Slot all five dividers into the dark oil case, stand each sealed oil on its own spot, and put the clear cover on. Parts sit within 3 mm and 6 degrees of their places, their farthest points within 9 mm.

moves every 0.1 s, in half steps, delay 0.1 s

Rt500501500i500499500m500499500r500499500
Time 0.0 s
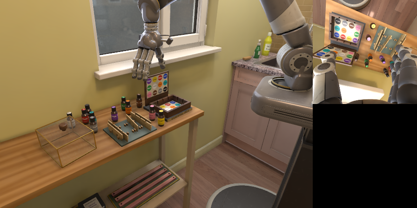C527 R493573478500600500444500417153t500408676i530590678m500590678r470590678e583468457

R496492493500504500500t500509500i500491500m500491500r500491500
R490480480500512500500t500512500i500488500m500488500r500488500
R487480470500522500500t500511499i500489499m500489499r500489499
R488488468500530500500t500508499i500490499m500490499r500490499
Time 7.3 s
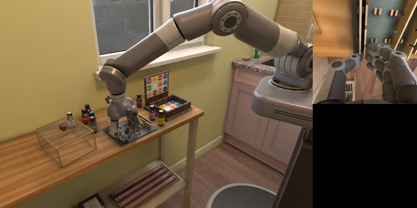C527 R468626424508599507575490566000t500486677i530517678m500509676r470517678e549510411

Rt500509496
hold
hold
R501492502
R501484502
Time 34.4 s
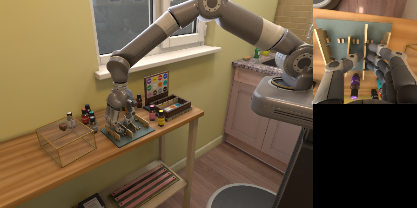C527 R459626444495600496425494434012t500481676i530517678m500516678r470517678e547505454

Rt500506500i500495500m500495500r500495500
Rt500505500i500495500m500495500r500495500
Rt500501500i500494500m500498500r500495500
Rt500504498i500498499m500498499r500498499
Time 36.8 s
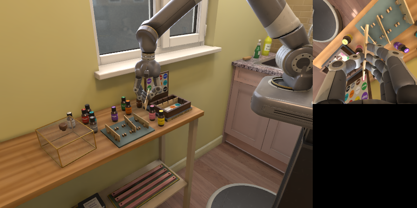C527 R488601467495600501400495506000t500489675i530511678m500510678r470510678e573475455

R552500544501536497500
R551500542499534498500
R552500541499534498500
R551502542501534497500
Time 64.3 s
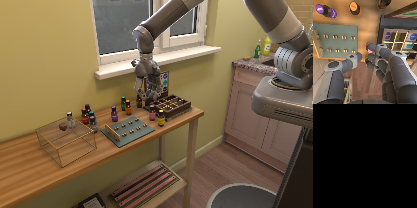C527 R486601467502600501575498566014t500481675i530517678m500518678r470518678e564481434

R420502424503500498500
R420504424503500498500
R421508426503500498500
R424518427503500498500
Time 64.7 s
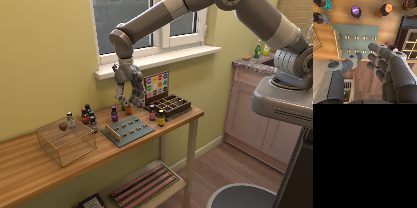C527 R468602450505600504575494566014t500481675i530517678m500518678r470518678e555493426

R426530430502502499500
R436550443502500499500
R451564457502500499500
R471560475
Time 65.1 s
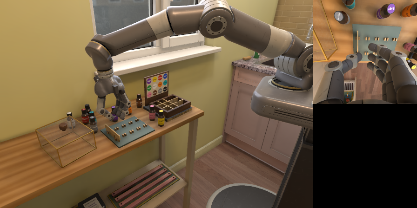C527 R453611436507600507575490566014t500481675i530517678m500518678r470518678e544513422

R488546491
R497522499498500501500
R501506502
hold
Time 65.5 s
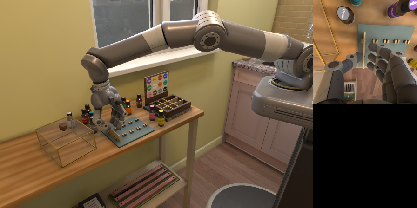C527 R450619434508599506575490565014t500481675i530517678m500518678r470518678e540524423

hold
hold
R500514500
R500530500
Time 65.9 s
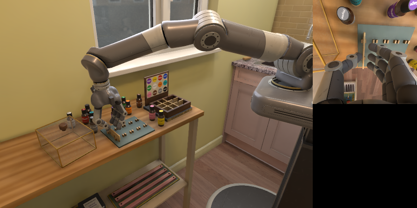C527 R450619434508600506575490565014t500481675i530517678m500518678r470518678e540523423

R498534501
R498528501
R501516502
hold
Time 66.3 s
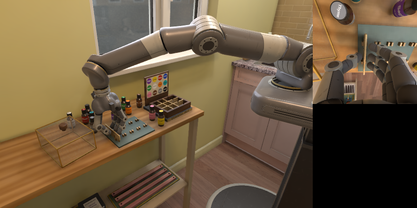C527 R450626434508600506575490565014t500481675i530517678m500518678r470518678e539527423

hold
hold
R500500500t500503501i500496500m500496500r500495500
R500502500t500504501i500495500m500495500
Rt500504500i500495500m500495500r500495500
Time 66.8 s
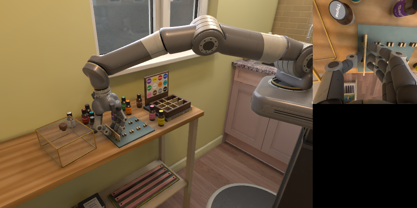C527 R450626434507600506575490565014t500481675i530517678m500518678r470518678e539527423

Rt500505500i500495500m500495500r500494500
Rt500506500i500495500m500495500r500495500
Ri500495500m500495500r500495500
Rt500503498i500498499m500498499r500498499
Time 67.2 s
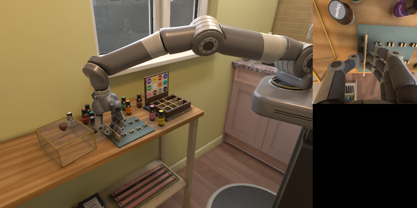C527 R450626434507600506575490565002t500486676i530511678m500511678r470511679e539527423

Rt500510495i500495497m500496497r500494497
R500498500t500517491i500491495m500492496r500491495
R500480500t500518490m500491496r500490495
R503458501t500518491i500490496
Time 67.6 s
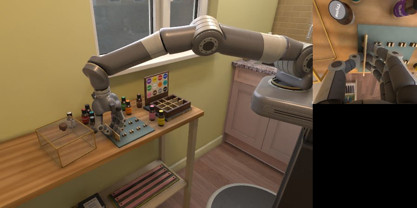C527 R450626434508600506575490565000t500487676i530510678m500510677r470509678e539527423

R510432508
R520416518
R538420536
R557434552
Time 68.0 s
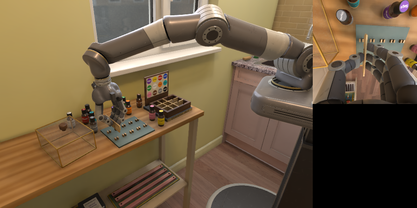C527 R452613436507600506575491565000t500488675i530510678m500510677r470509678e542517422

R568452564
R571468569502498499500
R575482572
R576490573
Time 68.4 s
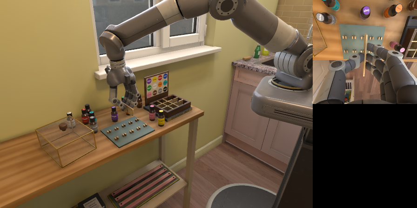C527 R466602449506600506575491566000t500488675i530510678m500510677r470509678e552498424

R576496573499500498500
R576498573
R576500573
R578500572
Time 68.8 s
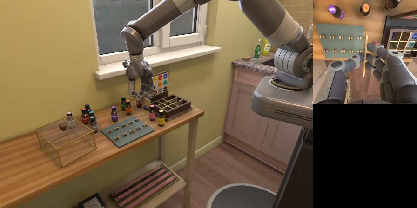C527 R481600463507600506574491566000t500488675i530510678m500510677r470509678e561486429

R578500572
R576498573
R576500573
R578502572
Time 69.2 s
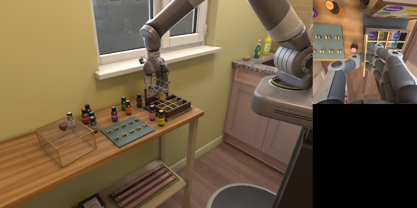C527 R501600481507600506574491566000t500488675i530510678m500510677r470509678e568478436

R577508571500498500500
R571516569
R560534558
R544548543
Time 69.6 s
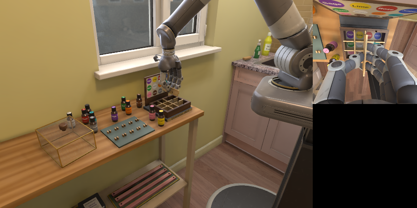C527 R518602497506600506574492567000t500488675i530510678m500510677r470509678e574473443

R526546524
R510534508
R503518501
R500506500
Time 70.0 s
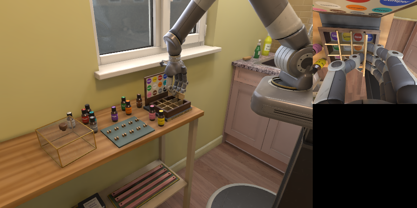C527 R524612503506600506574491567000t500488675i530510678m500510677r470509678e571475448

hold
hold
R499510498502500496500
R499518498504498495500
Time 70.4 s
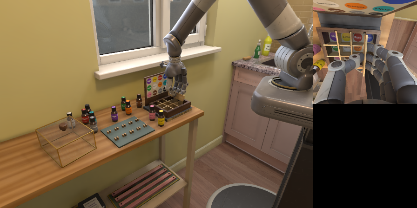C527 R524613503507600506574491567000t500488675i530510678m500510677r470509678e570476448

R499522498
R500522500
R501524502
R500524500
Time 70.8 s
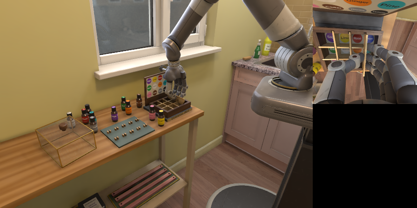C527 R524618503509599508573488567000t500488675i530510678m500510677r470509677e567479447

R500514500
R500504500501500502500
hold
hold
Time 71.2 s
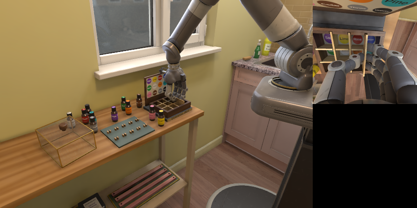C527 R524620503508599508573488567000t500488675i530510678m500510677r470509677e565480448

R500496500
R498494501
R500498500
R500502500
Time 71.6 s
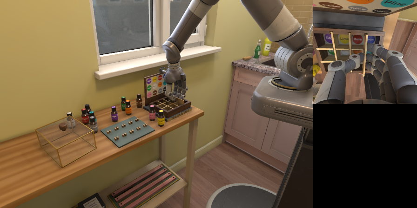C527 R524620503508599508573489567000t500488675i530510678m500510677r470509677e565480447

hold
R500502500
hold
hold
Rt500513495i500492497m500494498r500493498
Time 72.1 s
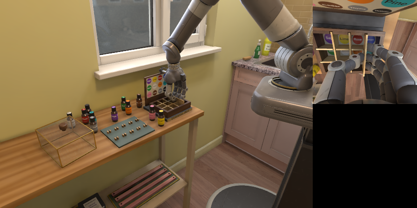C527 R524620503508599508573489567000t500488675i530510678m500510677r470509677e565480447

Rt500504498i500497499m500498499r500498499
Rt500499500i500501500m500501500r500501500
Rt500498500i500502500m500502500r500502500
Rt500497500i500503500m500503500r500503500
Rt500496500i500504500m500504500r500504500
